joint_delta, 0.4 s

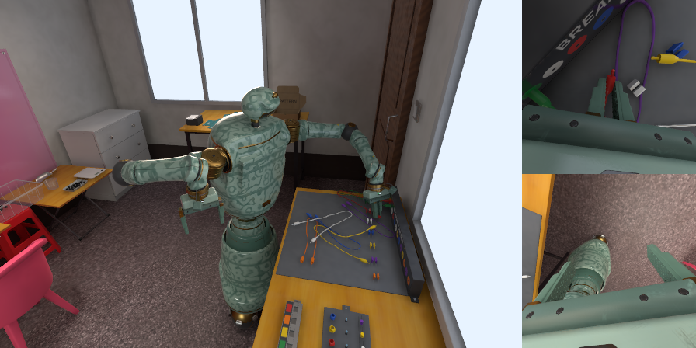R joints 71 109 -38 132 -110 123 -172, 297 -427 259, 0 1 -100, -36 -93 -1, 110. L joints 95 56 -102 94 98 -67 36, 577 306 30, 26 -13 -96, -40 -91 1, 12. Torso joints 234. Base. Camera 993 -800 860, -64 60 -48, 70 71 -5

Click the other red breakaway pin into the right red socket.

R500500499500500499500500 L557382454357615348956488
